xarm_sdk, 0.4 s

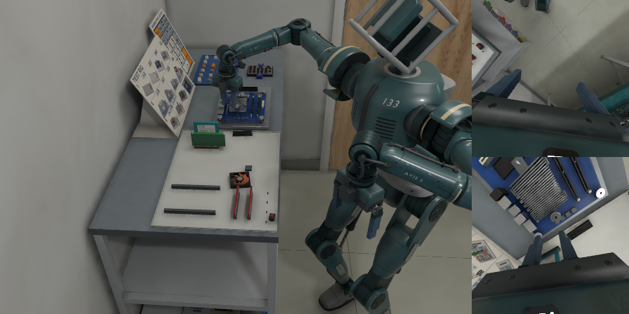R 290 -592 961, 0 0 -100, -53 85 0, 33. L 413 262 1115, 0 0 -100, 0 100 0, 110. Base. Camera 1015 811 1916, -37 -70 -62, -87 50 -4
right.set_servo_cartesian([290.2, -591.8, 960.8, 179.9, 0.1, -148.3])
right.set_gripper_position(257)
left.set_servo_cartesian([412.9, 262.5, 1114.7, -180.0, 0.0, -180.0])
left.set_gripper_position(850)
base.move(0.0, 0.0, 0.0)

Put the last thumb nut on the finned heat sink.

right.set_servo_cartesian([365.6, -590.9, 959.8, 179.9, -0.3, -132.7])
left.set_servo_cartesian([413.0, 262.4, 1114.6, -180.0, 0.0, -180.0])
base.move(0.1, 0.1, 0.0)
